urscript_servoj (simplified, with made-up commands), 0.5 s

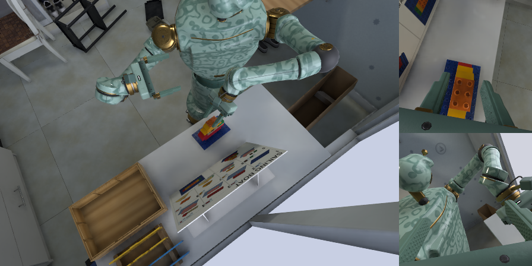R joints 76 52 -8 109 -62 101 -48, 428 -209 355, -26 96 -11, 94 22 -27, 110. L joints 131 17 -97 112 -116 62 28, 521 -93 142, 32 -52 -79, -85 -52 -1, 46. Torso joints 113. Base. Camera 897 -127 942, -38 -2 -93, 11 99 -7
right: servoj([1.3211, 0.9070, -0.1371, 1.9046, -1.0734, 1.7547, -0.8370])
right: rq_move(0)
left: servoj([2.2934, 0.2888, -1.6882, 1.9560, -2.0176, 1.0828, 0.4948])
left: rq_move(149)
set_torso([0.113])
set_base([0.000, 0.000, 0.0000])

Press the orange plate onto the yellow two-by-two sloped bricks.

right: servoj([1.3200, 0.9070, -0.1372, 1.9044, -1.0738, 1.7550, -0.8379])
left: servoj([2.3759, 0.5112, -1.6196, 2.1069, -1.8852, 1.1528, 0.3717])
left: rq_move(89)
set_base([0.000, 0.000, -0.0003])
